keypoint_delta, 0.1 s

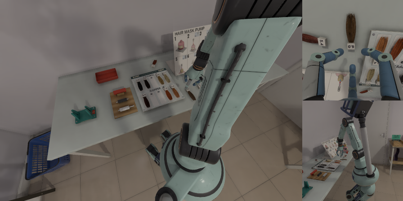R 256 523 448, 2 100 7, -99 1 11, 50, tips 0 -34 146, 29 17 147, -28 16 146. Base. Camera 598, 0 86 52, 100 0 0

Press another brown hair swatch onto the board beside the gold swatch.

R515509507502500482493500482t500500501i500500500m499500500 B500500500
